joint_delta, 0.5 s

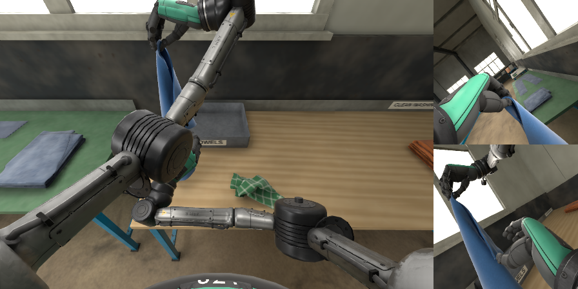R joints 42 -6 -89 79 -59 -108 156, 459 116 357, 98 21 -8, 22 -87 43, 42, tips 15 18 124, 21 75 125, 4 76 125, -13 76 122, -28 78 109. L joints 72 -23 -16 50 -81 -115 60, 573 148 582, 11 64 -76, -13 -75 -65, 0, tips 15 -42 125, 21 -54 127, 4 -52 127, -13 -47 122, -28 -49 109. Torso joints 441. Base. Head 0 45. Camera 83 0 703, 71 0 -71, 0 -100 0

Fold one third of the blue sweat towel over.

R519448516399524545534501t500499500i500500500m500500500r500501500l500501500 L501499500499500500501501t505460478i498523489m502514493r500500500l500499500 B500500500
